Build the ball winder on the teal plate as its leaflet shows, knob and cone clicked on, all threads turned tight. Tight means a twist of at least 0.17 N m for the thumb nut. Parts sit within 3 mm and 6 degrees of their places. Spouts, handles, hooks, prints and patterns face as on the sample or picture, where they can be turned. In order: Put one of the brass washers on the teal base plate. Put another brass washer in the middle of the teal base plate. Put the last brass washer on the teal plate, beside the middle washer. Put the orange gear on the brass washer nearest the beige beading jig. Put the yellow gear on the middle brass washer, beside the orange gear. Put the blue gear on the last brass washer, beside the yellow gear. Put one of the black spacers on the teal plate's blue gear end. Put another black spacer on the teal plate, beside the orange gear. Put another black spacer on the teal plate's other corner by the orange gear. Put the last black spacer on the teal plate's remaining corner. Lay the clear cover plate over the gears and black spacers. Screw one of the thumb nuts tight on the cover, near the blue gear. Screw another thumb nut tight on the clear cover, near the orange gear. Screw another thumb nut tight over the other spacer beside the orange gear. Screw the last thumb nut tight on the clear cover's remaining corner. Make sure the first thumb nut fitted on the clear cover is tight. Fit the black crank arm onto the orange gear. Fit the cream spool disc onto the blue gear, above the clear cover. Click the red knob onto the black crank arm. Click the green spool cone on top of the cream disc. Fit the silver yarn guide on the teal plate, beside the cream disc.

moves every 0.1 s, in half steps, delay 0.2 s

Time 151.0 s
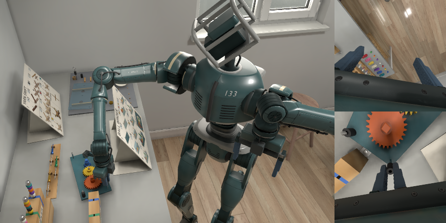C538 R435777472501600501525499597014e434680532 L567675408500600501584500446110e638643415

hold
R501506508
R505508507
R507508505
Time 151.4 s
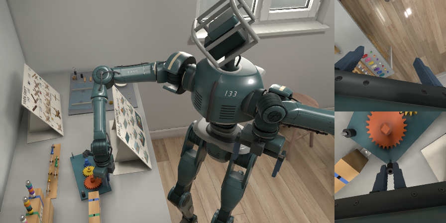C538 R435777472501600500526500597014e434680533 L567676408500600501584500446110e638643415

R507508505
R509508505
R511508504
R512508502
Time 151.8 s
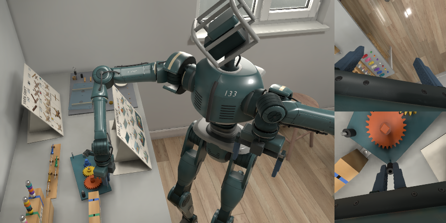C538 R435777472500600500526500597014e434680533 L567676408500600501584500446110e638643415

hold
R514508500
R514508498
R510506500
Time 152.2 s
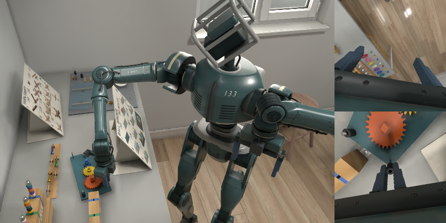C538 R435777472499600500526500597014e434680533 L567676408500600501584500446110e638643415

R507504503
R505506503500500498500
R504506501500500500500
R502506502
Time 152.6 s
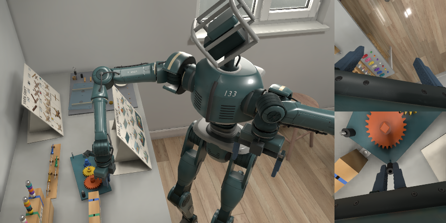C538 R435778472499600500526500597014e434680533 L567676408500600501584500446110e638643415

R500504502500500500500
R500504502500500502500
R500504500
R500506500
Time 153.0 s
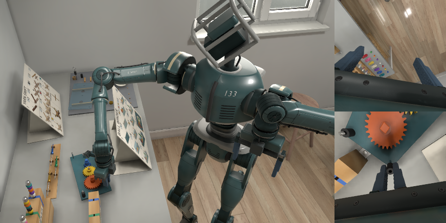C538 R435779472499600500526500597014e434681533 L567676408500600501584500446110e638643415

R500506500500500500500
R500506500498500500500
R500506500
R500508500
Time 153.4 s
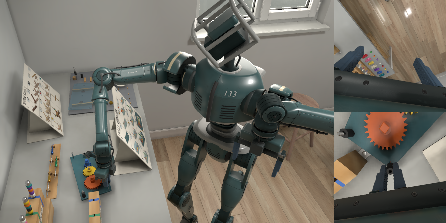C538 R435780472498600500526500597014e434681532 L567676408500600501584500446110e638643415

R500508500
R500508500
R500508500
R500508498
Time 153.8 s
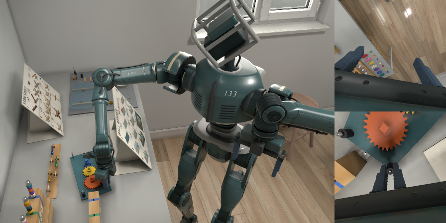C538 R435781472498600499526501597014e434682532 L567676408500600501584500446110e638643415

R500506498
R500506498498500500500
R500508500
R500508500
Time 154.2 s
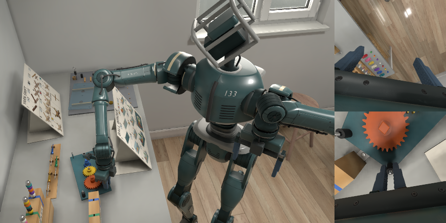C538 R435783472498600500526501597014e434683531 L567676408500600501584500446110e638643415

R500508500
R500508500
R500508500
R500508500
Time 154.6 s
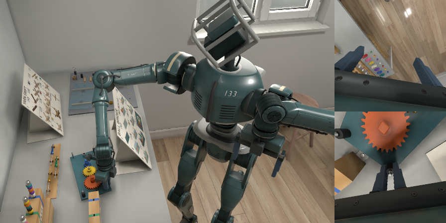C538 R435785472497600499526502597014e434683531 L567676408500600501584500446110e638643415

R500510500
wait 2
R500508502
hold
R500506502502500498500
R500500500500500500500
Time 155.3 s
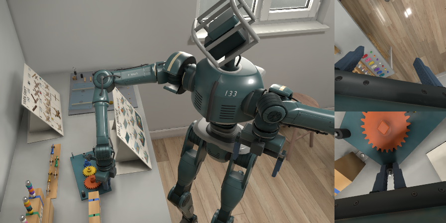C538 R435785472497600499526502597014e434684531 L567676408500600501584500446110e638643415

hold
hold
hold
hold
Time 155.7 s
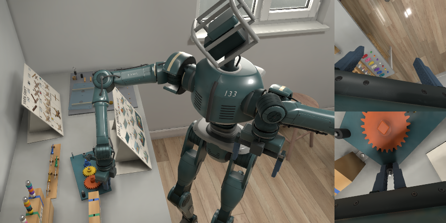C538 R435785472497600498526502597014e434684531 L567676408500600501584500446110e638643415

R500502500500500500510
hold
hold
hold
R498486500
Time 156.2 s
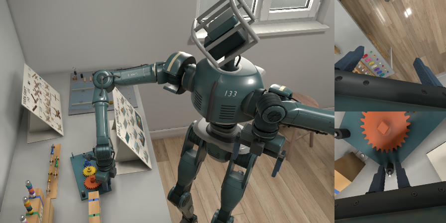C538 R435785472497600498526502597024e434684531 L567676408500600501584500446110e638643415

R498462498
R491438497
R481422495
R471422494
R467438493
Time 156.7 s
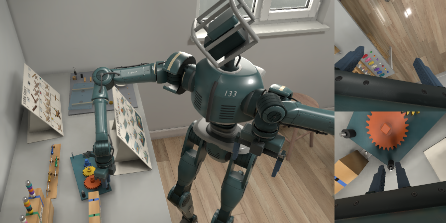C538 R435778472497600498526502597024e434681534 L567676408500600501584500446110e638643415

R471462494
R485484496
R496496499
hold
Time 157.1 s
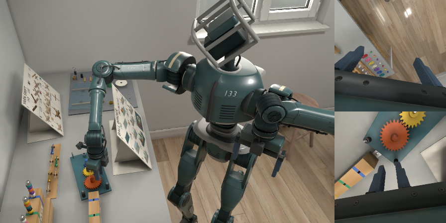C538 R428765470498600498526502597024e433676537 L567676408500600501584500446110e638643415

hold
B499499500
B497497500
B494494500
B491490500
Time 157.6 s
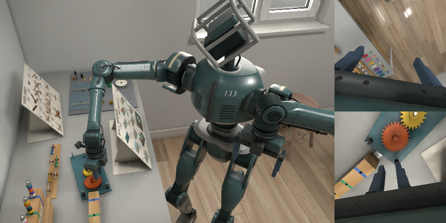C538 R428765470498600498526502597024e433676538 L567676408500600501584500446110e638643415

B487486500
B484482501
B481478501
B478475501
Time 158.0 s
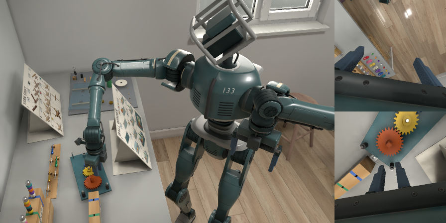C538 R427765476498600498526502597024e432676543 L565676414500600501584500446110e637643420

B475473500
B473471500
B471468501
B469465501
